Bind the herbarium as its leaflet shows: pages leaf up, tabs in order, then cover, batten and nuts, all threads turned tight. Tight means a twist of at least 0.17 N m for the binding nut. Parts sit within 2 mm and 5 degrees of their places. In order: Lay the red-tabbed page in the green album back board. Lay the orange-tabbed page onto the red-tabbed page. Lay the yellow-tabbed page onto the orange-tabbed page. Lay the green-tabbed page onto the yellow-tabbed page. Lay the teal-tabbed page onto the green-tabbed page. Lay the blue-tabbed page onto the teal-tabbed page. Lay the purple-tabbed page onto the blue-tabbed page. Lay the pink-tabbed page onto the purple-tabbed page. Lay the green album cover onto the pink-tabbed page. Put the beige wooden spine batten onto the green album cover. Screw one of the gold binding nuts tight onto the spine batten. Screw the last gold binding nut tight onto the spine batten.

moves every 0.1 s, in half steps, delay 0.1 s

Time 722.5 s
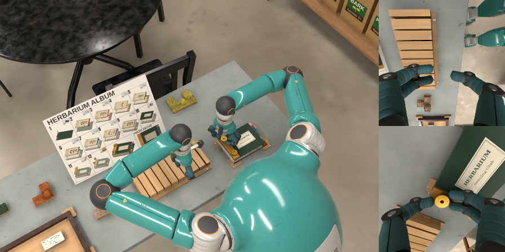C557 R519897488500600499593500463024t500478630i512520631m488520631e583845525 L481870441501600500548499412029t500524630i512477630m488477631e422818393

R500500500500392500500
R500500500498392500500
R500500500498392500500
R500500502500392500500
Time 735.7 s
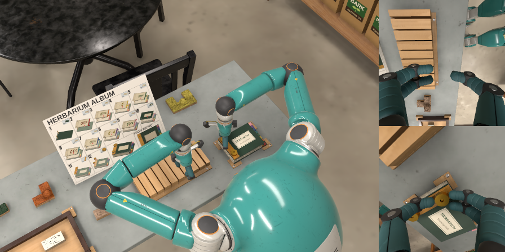C557 R519897488500600500488500599024t500478629i512520630m488520631e583841525 L481870441501600500548499412029t500524630i512477630m488477631e422818393

R500500500498392500500
R500500500498392500500
R500500500500392500500
R500500500500392500500
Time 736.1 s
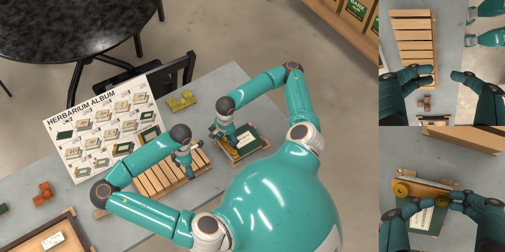C557 R519897488500600500419500558024t500478629i512520630m488520631e583840526 L481870441501600500548499412029t500524630i512477630m488477631e422818393

R498500500498392500500t500505500i500496500m500495499
R498500502498392500500i500495500e498488500
R500500502500398500500i500495500m500495499
R498500500500438500500t500499500i500498500m500495500
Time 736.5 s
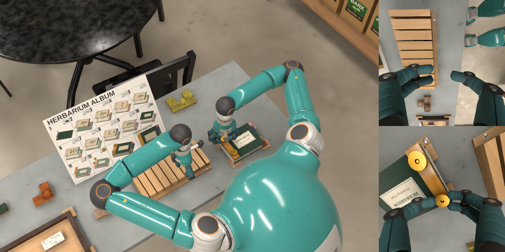C557 R519897488500600500402500480018t500481630i512517631m488516630e583838526 L481869441501600500548499412029t500524630i512477630m488477631e422818393

R498502498500478500500i500499499m500499500
Rt500503498i500497498m500499499
R502500500t500507497i500496498m500497498
R502500500500508500500t500506497m500498498
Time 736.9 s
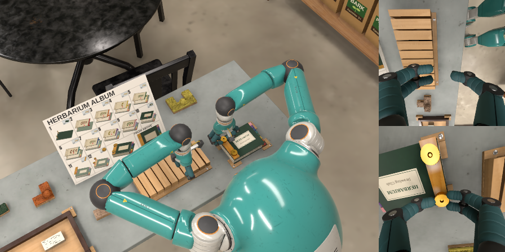C557 R518897488500600501407500462017t500481629i512516630m488515630e583838526 L481870441501600500548499412029t500524630i512477630m488477631e422818393

R502500498500546500500i500495498m500496498
R502500498500588500500t500505498
R500500498500606498500
R500500498502608498500m500495498
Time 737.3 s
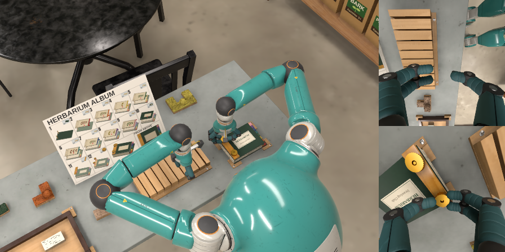C557 R519897488500600500400500506017t500482629i512516630m488515630e583839526 L481870441501600500548499412029t500524630i512477630m488477631e422818393

R500500498502608500500t500506497i500494498m500494498e498500500
R500500498502608500500t500507496m500494497
R500500498500608500500
R500500498500608500500i500493497
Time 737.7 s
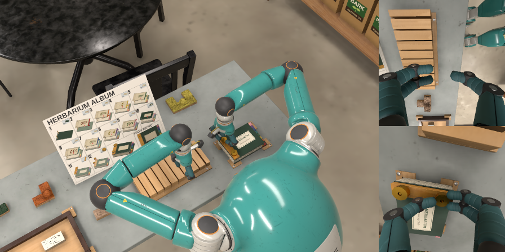C557 R519897488501600500437500578017t500482629i512516631m488515631e582839526 L481870441501600500548499412029t500524630i512477630m488477631e422818393

R498500498502608500500m500493497
R498500498502608500500
R498500498502608500500
R496500498500608500500
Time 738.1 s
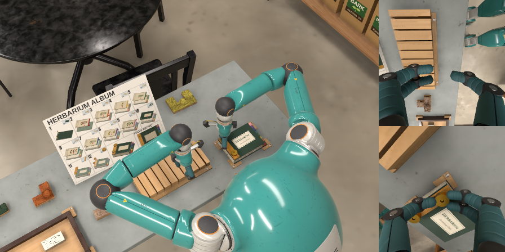C557 R519897488501600500514500599016t500482629i512516631m488515631e583841525 L481870441501600500548499412029t500524630i512477630m488477631e422818393

R496500498500608500500e500500500
R496498500502610502500
R496498500502610502500
R496500500502608500500
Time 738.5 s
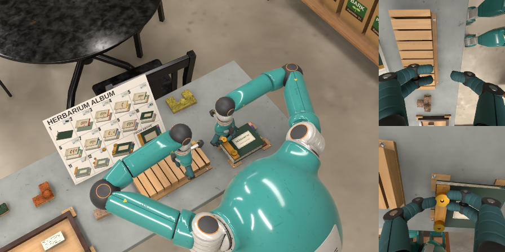C557 R519897487500600500583500556016t500482629i512516631m488515631e583842525 L481870441501600500548499412029t500524630i512477630m488477631e422818393

R496500502500608500500
R496500502500608502500
R496498502502608500500
R496498502502608500500
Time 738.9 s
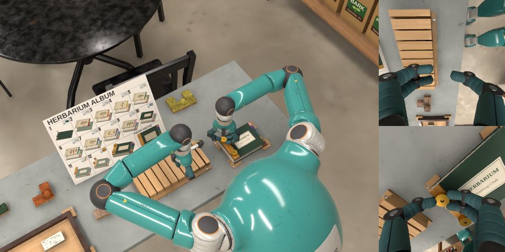C557 R518897487500600499597500477016t500482629i512516631m488515631e583845525 L481870441501600500548499412029t500524630i512477630m488477631e422818393

R498500504502610502500e500502500
R498498504502610502500
R498498504502608500500
R500500502502608500500
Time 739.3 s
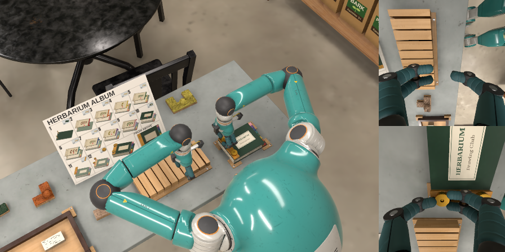C557 R518897488499600500549500413016t500482629i512516631m488515631e583846525 L481870441501600500548499412029t500524630i512477630m488477631e422819393

R500500502502608500500
R500498502502608500500t500505498i500495497m500495497
R502498502502608500500t500502499i500498499m500498499
R502500500500594500500t500499500i500501500m500501500
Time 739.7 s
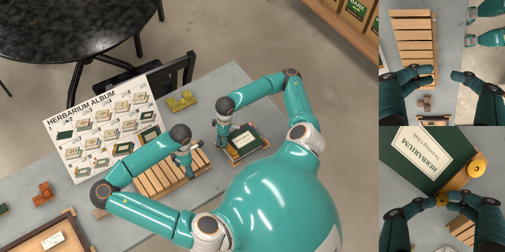C557 R518897488500600500469500405017t500482629i512516631m488515631e583848524 L481870441501600500548499412029t500524630i512477630m488477631e422818393

R500500500500518500500t500498500i500502500m500502500e502494500
R498500500500434500500t500497500i500504500m500503500
R498500500500398500500i500503500m500503500
R500500498498392500500
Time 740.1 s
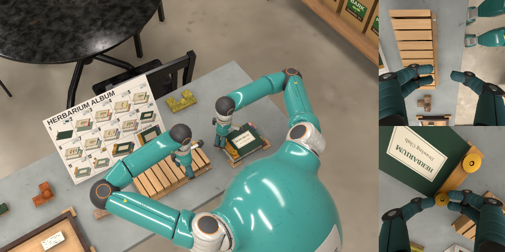C557 R518897488499600500475500403022t500479629i512519631m488517631e583848524 L481870441501600500548499412029t500524630i512477630m488477631e422818393

R500498498498392500500m500502500
R498500500500392500500
R498500500500392500500
R500500498498392500500t500501500
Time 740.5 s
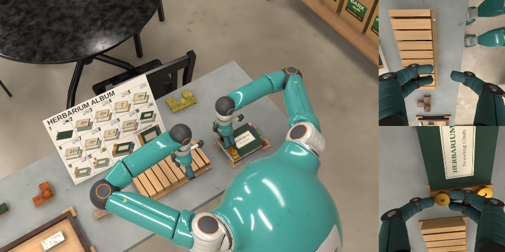C557 R518897488499600500554500416024t500478629i512520631m488520631e583847524 L481870441501600500548499412029t500524630i512477630m488477631e422818393

R500500498498392500500
R500500498500392500500e498486504
R500500498500392500500
R502500498498392500500
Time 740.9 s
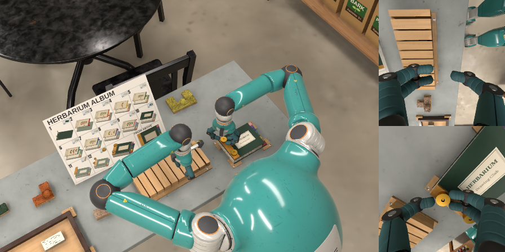C557 R518897488500600500599500483024t500479629i512520631m488520631e582844525 L481870441501600500548499412029t500524630i512477630m488477631e422818393

R502500498498392500500
R502500500500392500500
R500500500500392500500
R500500500498392500500
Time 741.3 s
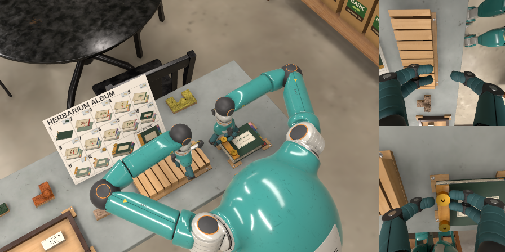C557 R518897487500600500579500561023t500479629i512520631m488520631e582843525 L481870441501600500548499412029t500524630i512477630m488477631e422818393

R502500500498392500500e500488500
R502500500500392500500
R500500500500392500500
R500500500498392500500
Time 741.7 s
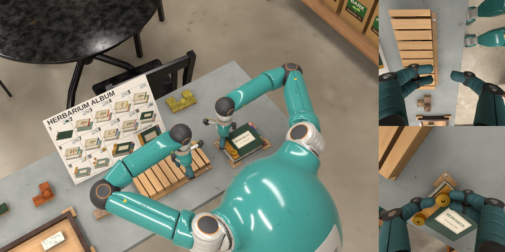C557 R519897487500600500509500600023t500479629i512520631m488520631e582841525 L481870441501600500548499412029t500524630i512477630m488477631e422818393

R500500502498392500500
R502500502498392500500
R502500502498390500500
R500500502500390500500e496488500
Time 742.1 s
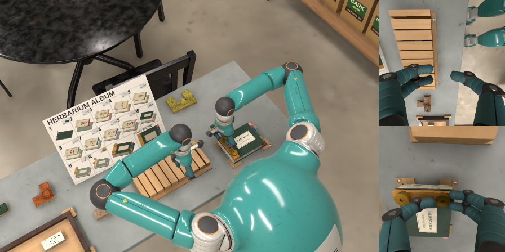C557 R519897488500600500432500574023t500479629i512520631m488520631e582840525 L481870441501600500548499412029t500524630i512477630m488477631e422818393

R500500500500392500500
R500500500498392500500t500504500i500495499m500495499
R500500502498392500500t500505500i500494499
R498500502500400500500t500499501m500495500
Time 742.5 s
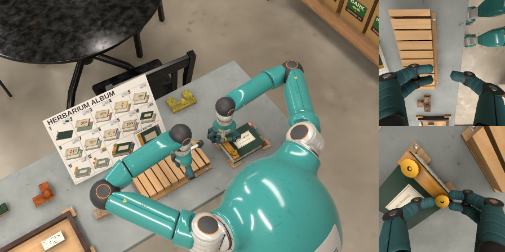C557 R519897488500600500400500499020t500481629i512518631m488518631e582839526 L481870441501600500548499412029t500524630i512477630m488477631e422818393

R498500502500438500500t500498500i500495500m500495500
Rt500501498i500499499m500499499
R500500500t500506496i500498498m500499498
R500500500500500500500t500509495i500496497m500497497
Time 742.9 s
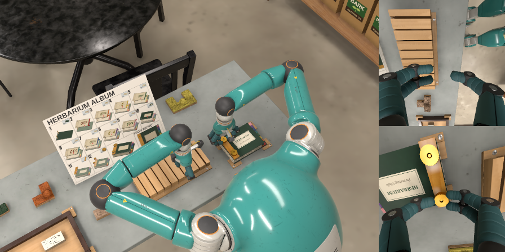C557 R518897488500600501407500463018t500480629i512516630m488515630e583838526 L481870441501600500548499412029t500524630i512477630m488477631e422818393

Ri500495497
R500498500500508500500t500509496i500493497m500495498
R500498500500546500500t500511494i500491495m500492496
R500498500502586500500t500508497i500493497m500494498e496498500
R500500500502604500500m500494497
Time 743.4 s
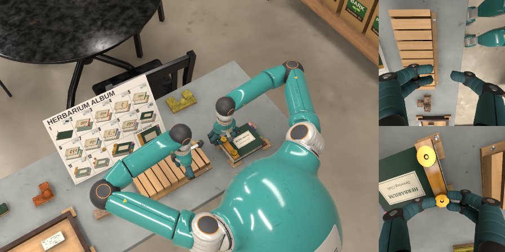C557 R519897488500600500403500477016t500482628i512516630m488515630e583839526 L481870441501600500548499412029t500524630i512477630m488477631e422818393

R500500500500608500500t500508496
R500500500500608500500t500509495i500492496m500492496
R500500502500608500500t500511494i500491495m500491495
R500500502500608500500i500490495
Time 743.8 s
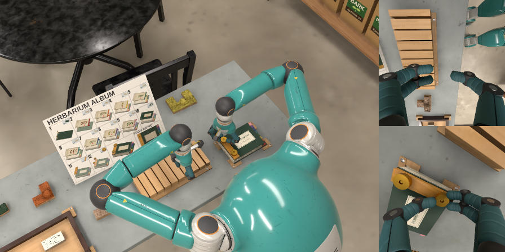C557 R519897488500600500416500554016t500482629i512516631m488515630e583839526 L481870441501600500548499412029t500524630i512477630m488477631e422818393

R500500502502608498500t500513494i500489495m500490495e498500500
R500500502502608498500
R500500500502610500500
R500500502500610500500
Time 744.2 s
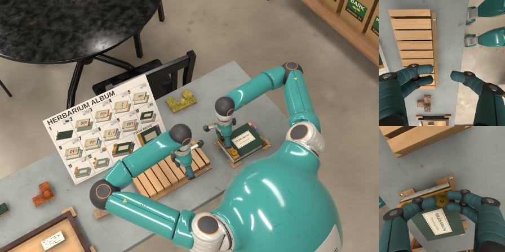C557 R519897488501600500483500599016t500482629i512516631m488515631e582840525 L481869441501600500548499412029t500524630i512477630m488477631e422818393

R500500502500608500500
R500500502502608500500
R502500500502608500500
R502500500502608500500e502500500
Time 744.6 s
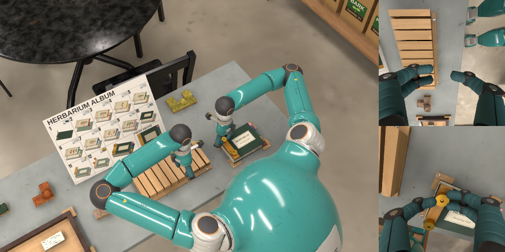C557 R518897488500600500561500579016t500482629i512516631m488515631e583842525 L481870441501600500548499412029t500524630i512477630m488477631e422818393

R500500500500608500500
R500500500500608500500
R500500500502608500500t500512494i500488493m500489494
R500500500502608500500
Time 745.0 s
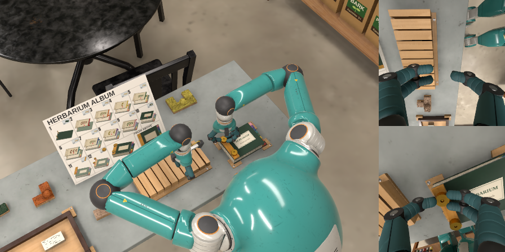C557 R519897488500600499600500508016t500482629i512516631m488515631e583843525 L481870441501600500548499412029t500524630i512477630m488477631e422818393

R500500500502608500500
R500500498500608500500
R500500498500608502500e498504498
R500500498502608500500
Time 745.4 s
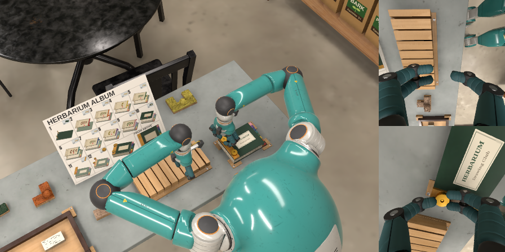C557 R519897488500600500574500432016t500482629i512516631m488515631e583846525 L481870441501600500548499412029t500524630i512477630m488477631e422818393

R498500500502608500500
R498500500502610500500
R498500500502606500500
R500500500500476500500
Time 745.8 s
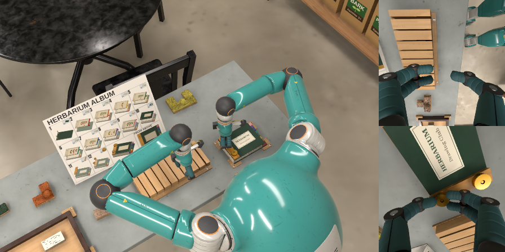C557 R519897488500600500500500400016t500482629i512515631m488516631e583847524 L481869441501600500548499412029t500524630i512477630m488477631e422818393

hold
hold
hold
hold
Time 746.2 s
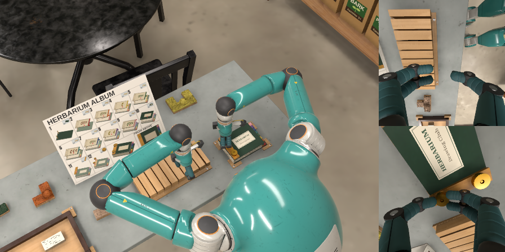C557 R519896488500600500510501401016t500482629i512515631m488515631e583847524 L481870441501600500548499412029t500524630i512477630m488477631e422818393

Rt500508496i500492496m500492496
Rt500502499i500498499m500497499
Rt500499500i500501500m500501500
Rt500497500i500502500m500503500
Rt500496500i500504500m500504500
Rt500496500i500505500m500504500
Rm500504500
Rt500499500
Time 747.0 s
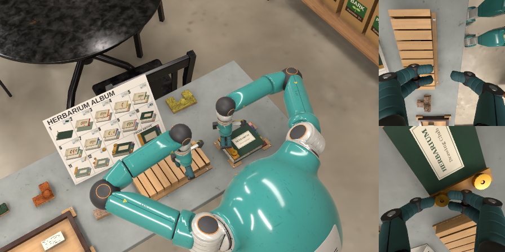C557 R519897488500600500511501401023t500478629i512519631m488519631e583847524 L481870441501600500548499412029t500524630i512477630m488477631e422818393

hold
Rt500501500
R500500500500490500500m500500499
R500500500500456500500
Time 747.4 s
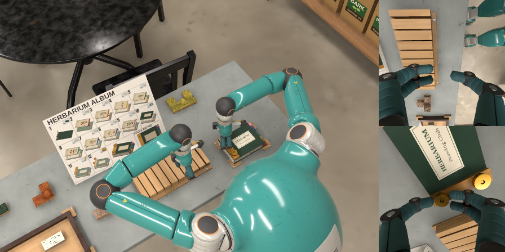C557 R519897488500600500512501401026t500477629i512521631m488521631e583847524 L481870441501600500548499412029t500524630i512477630m488477631e422818393

R500500500498422500500
R500500500498408500500
R500500500500408500500
R500500500500406500500
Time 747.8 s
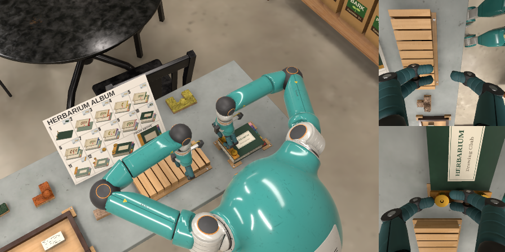C557 R519897488500600500564500423026t500478629i512521631m488521630e583846524 L481870441501600500548499412029t500524630i512477630m488477631e422818393

R500500500498414500500e500486502
R500500500498450500500
R500500500500484500500
hold
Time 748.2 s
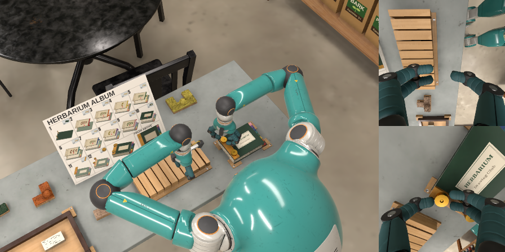C557 R519897488500600500593500463026t500478629i512521631m488521630e583844525 L481870441501600500548499412029t500524630i512477630m488477631e422818393

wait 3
R500502498t500504500i500495499m500496500
Rt500505500m500495500
Ri500495500
Rt500498500i500495500m500495500
